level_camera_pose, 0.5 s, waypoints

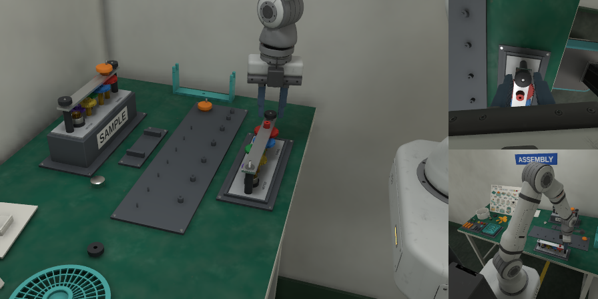R 116 484 914, 0 100 0, 100 0 -5, 32. Base. Camera 568, 2 54 84, 100 -3 0
R529621478500600500600500495032 B500500500

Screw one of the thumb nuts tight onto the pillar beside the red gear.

R529621479500600500584500554018
